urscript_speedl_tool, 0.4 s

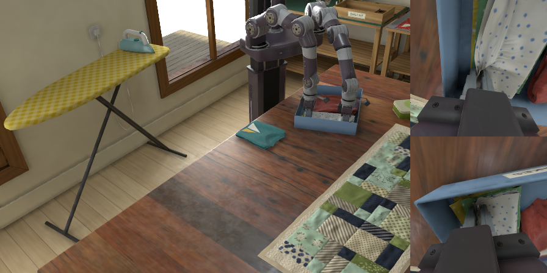R 451 1186 1844, 0 100 -1, 37 0 93, 14. L 621 1186 1762, -1 100 -1, 37 1 93, 14. Base. Camera 1214, -5 56 83, 100 9 0

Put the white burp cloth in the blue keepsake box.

speedl(in_tool([0.001, -0.017, 0.000, 0.00, -0.02, 0.00]), a=5) # right
rq_move(156) # right
speedl(in_tool([0.001, -0.013, 0.001, 0.00, 0.01, 0.00]), a=5) # left
rq_move(201) # left
set_base([0.000, 0.000, 0.000])
